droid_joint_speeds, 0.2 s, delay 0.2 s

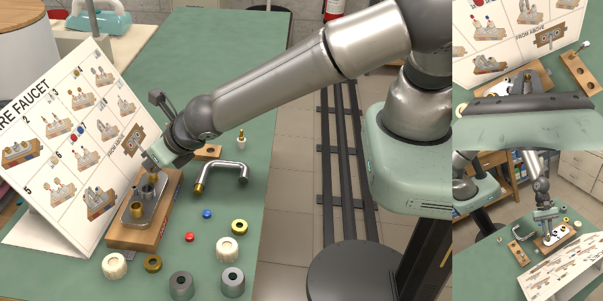R joints -73 55 -55 105 19 15 48, 602 219 99, 61 -27 -74, -40 -92 0, 14. Torso joints 513. Camera 334 832 644, 14 -77 -62, -99 -17 -1

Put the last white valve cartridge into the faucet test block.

[-0.12, -0.41, -0.03, 0.37, -0.13, -0.05, -0.21, 0.87, 0.000]
